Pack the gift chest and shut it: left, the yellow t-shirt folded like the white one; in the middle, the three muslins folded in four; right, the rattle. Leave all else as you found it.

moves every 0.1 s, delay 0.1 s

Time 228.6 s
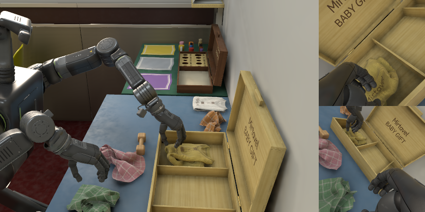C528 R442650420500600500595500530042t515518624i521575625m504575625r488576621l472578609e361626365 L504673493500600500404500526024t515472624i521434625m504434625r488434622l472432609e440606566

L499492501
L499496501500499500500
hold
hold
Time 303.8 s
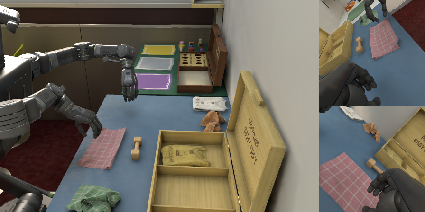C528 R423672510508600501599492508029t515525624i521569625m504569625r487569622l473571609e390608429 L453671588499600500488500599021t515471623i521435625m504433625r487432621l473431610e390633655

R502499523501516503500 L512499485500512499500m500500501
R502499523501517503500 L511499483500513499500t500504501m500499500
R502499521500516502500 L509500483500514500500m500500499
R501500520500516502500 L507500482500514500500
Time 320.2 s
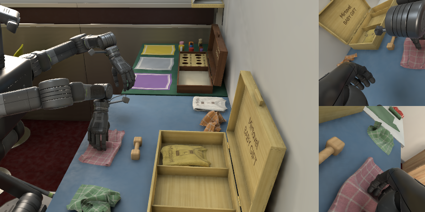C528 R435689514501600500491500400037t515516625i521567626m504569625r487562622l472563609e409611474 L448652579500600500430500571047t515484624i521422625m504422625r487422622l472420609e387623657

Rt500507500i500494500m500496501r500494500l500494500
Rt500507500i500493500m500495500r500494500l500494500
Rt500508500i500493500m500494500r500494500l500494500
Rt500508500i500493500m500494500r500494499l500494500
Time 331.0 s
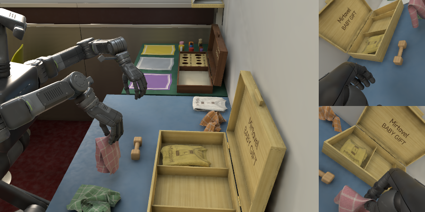C528 R457649462499600500600501492000t514536625i522549625m506550626r487547622l473549610e394596394 L467652553500600500429500571047t515484624i521422625m504422625r487422622l472420609e404623630

B529465501
B521474501
B512485501
hold
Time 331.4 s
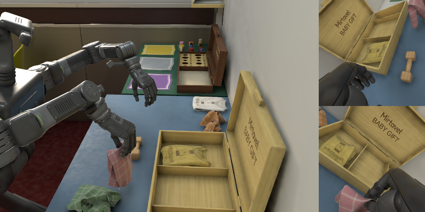C528 R465649449499600500600501492000t514536625i522549625m506550626r487547622l473549610e403596381 L475652539500600501429500570047t515484624i521422625m504422625r487422622l472420609e412623618

hold
hold
hold
hold
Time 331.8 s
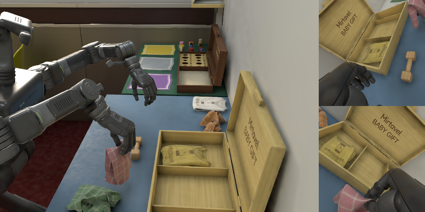C528 R464648451500600500600500492000t514536625i522549625m506550626r487547622l473549610e402596382 L474652541501600500429501570047t515484624i521422625m504422625r487422622l472420609e412623618

hold
hold
hold
hold
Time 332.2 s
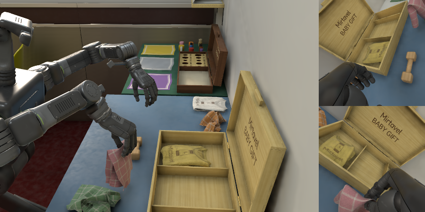C528 R465649450500600500600500492000t514536625i522549625m506550626r487547622l473549610e403596382 L475652541500600500429500570047t515484624i521422625m504422625r487422622l472420609e412623618

hold
hold
hold
hold
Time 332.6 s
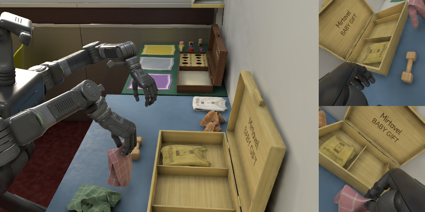C528 R465649450500600500600500492000t514536625i522549625m506550626r487547622l473549610e403596382 L475652541500600500429500570047t515484624i521422625m504422625r487422622l472420609e412623618

hold
hold
hold
hold
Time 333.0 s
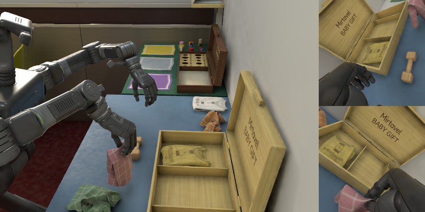C528 R465649450500600500600500492000t514536625i522549625m506550626r487547622l473549610e403596382 L475652541500600500429500570047t515484624i521422625m504422625r487422622l472420609e412623618

hold
hold
hold
hold
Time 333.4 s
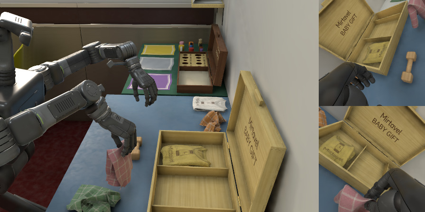C528 R465649450500600500600500492000t514536625i522549625m506550626r487547622l473549610e403596382 L475652541500600500429500570047t515484624i521422625m504422625r487422622l472420609e412623618

hold
hold
hold
hold
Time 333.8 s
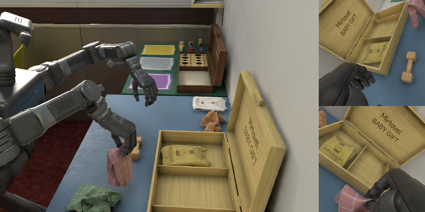C528 R465649450500600500600500492000t514536625i522549625m506550626r487547622l473549610e403596382 L475652541500600500429500570047t515484624i521422625m504422625r487422622l472420609e412623618

hold
hold
hold
hold
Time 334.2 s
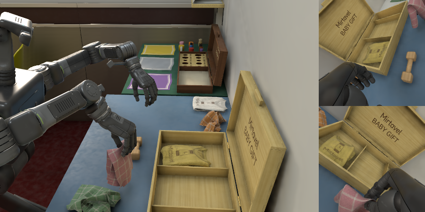C528 R465649450500600500600500492000t514536625i522549625m506550626r487547622l473549610e403596382 L475652541500600500429500570047t515484624i521422625m504422625r487422622l472420609e412623618

hold
hold
hold
hold
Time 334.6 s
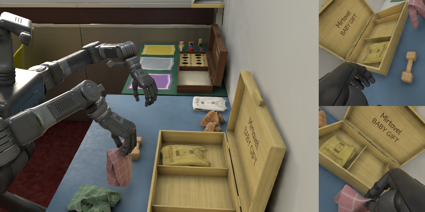C528 R465649450500600500600500492000t514536625i522549625m506550626r487547622l473549610e403596382 L475652541500600500429500570047t515484624i521422625m504422625r487422622l472420609e412623618

hold
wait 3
R502501499500498500500
R505503498500496500500
R510505496500493500500
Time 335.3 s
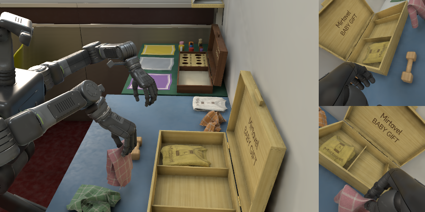C528 R466649450500600500600500494000t514536625i522549625m506550626r487547622l473549610e403597381 L474652541500600500429500570047t515484624i521422625m504422625r487422622l472420609e412623618

R514507494500491500500
R518510493500490499500
R521511493501489499500
R522511494501489499500
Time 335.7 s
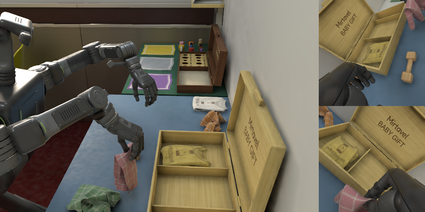C528 R472653448500600500600500507000t514536625i522549625m506550626r487547622l473549610e404602380 L475652541500600500429500570047t515484624i521422625m504422625r487422622l472420609e412623618

R523510494500491499500
R523510495500492500500
R524510496500493500500
R524510496500494499500
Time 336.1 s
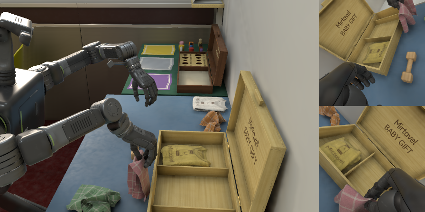C528 R483658446499600500598501520000t514536625i522549625m506550626r487547622l473549610e408606381 L475652541500600500429500570047t515484624i521422625m504422625r487422622l472420609e412623618

R523509496500496499500e511505508
R524509495500497500500e511503509
R524509496e513505511
R524511496
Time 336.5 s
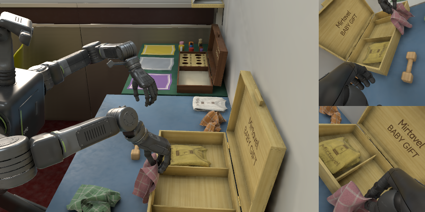C528 R492661444500600500597500526000t514536625i522549625m506550626r487547622l473549610e411608383 L475652541501600500429500570047t515484624i521422625m504422625r487422622l472420609e412623618

R523510497
R520510497
R516508498
R512506498
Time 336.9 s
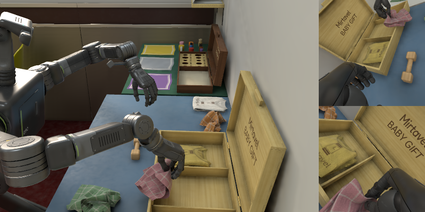C528 R503667443499600500597501526000t514536625i522549625m506550626r487547622l473549610e417612389 L475652541500600500429500570047t515484624i521422625m504422625r487422622l472420609e412623618

R508503498
hold
hold
R499499500
